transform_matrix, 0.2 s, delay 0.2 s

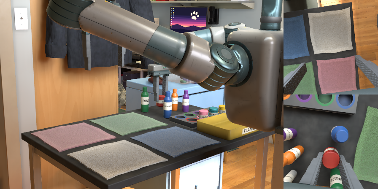R 708 -142 841, 1 0 -100, 3 100 0, 41. L 473 341 1073, 0 0 -100, 0 100 0, 128. Base. Camera -639 1108 1274, 75 -63 -22, -64 -77 1
right matrix: -1.000 0.028 0.008 0.708 0.028 1.000 0.001 -0.142 -0.008 0.002 -1.000 0.841; gripper: 0.041
left matrix: -1.000 0.000 -0.002 0.473 0.000 1.000 -0.002 0.341 0.002 -0.002 -1.000 1.073; gripper: 0.128
base: 0.000 0.000 0.000

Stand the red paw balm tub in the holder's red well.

right matrix: -1.000 0.026 0.002 0.658 0.026 1.000 -0.005 -0.194 -0.002 -0.005 -1.000 0.864; gripper: 0.036
left matrix: -1.000 0.000 -0.001 0.473 0.000 1.000 -0.001 0.340 0.001 -0.001 -1.000 1.073
